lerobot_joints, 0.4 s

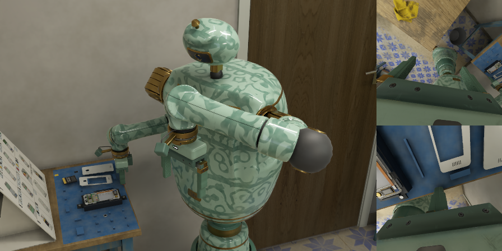R joints -43 14 38 124 69 -105 44, 110 -453 16, 0 0 -100, -53 -85 0, 0. L joints 125 47 -91 118 -104 121 -148, 368 184 436, 0 0 -100, 0 -100 0, 110. Torso joints 357. Base. Camera 1017 880 1074, -62 -64 -45, -72 69 -1
{"right_j1.pos": -42.7, "right_j2.pos": 13.8, "right_j3.pos": 38.1, "right_j4.pos": 124.1, "right_j5.pos": 69.4, "right_j6.pos": -105.2, "right_j7.pos": 43.9, "right_grip.pos": 0, "left_j1.pos": 125.5, "left_j2.pos": 46.7, "left_j3.pos": -91.1, "left_j4.pos": 118.5, "left_j5.pos": -103.7, "left_j6.pos": 121.1, "left_j7.pos": -147.9, "left_grip.pos": 100, "t1.pos": 356.5, "forward.pos": 0.0, "left.pos": 0.0, "turn_left.pos": 0.0}

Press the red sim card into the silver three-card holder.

{"right_j1.pos": -46.0, "right_j2.pos": 12.3, "right_j3.pos": 37.8, "right_j4.pos": 125.2, "right_j5.pos": 68.0, "right_j6.pos": -101.8, "right_j7.pos": 36.0, "right_grip.pos": 20, "left_j1.pos": 125.4, "left_j2.pos": 46.7, "left_j3.pos": -91.2, "left_j4.pos": 118.5, "left_j5.pos": -103.7, "left_j6.pos": 121.1, "left_j7.pos": -147.9, "left_grip.pos": 100, "t1.pos": 356.6, "forward.pos": 0.1, "left.pos": -0.1, "turn_left.pos": 0.0}
